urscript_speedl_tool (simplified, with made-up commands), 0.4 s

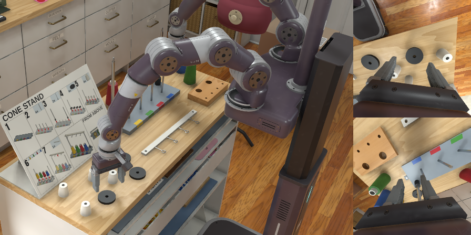R 83 1060 1834, -1 100 1, -76 0 -65, 44. L -116 1140 1192, 0 100 0, -83 0 -55, 80. Base. Camera 1188, 5 59 81, 100 -9 0

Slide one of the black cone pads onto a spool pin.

right: speedl(in_tool([0.000, 0.000, 0.000, 0.00, 0.00, 0.00]), a=5)
right: rq_move(135)
left: speedl(in_tool([0.014, 0.008, 0.005, 0.00, 0.00, 0.00]), a=5)
left: rq_move(38)
set_base([0.000, 0.000, 0.000])
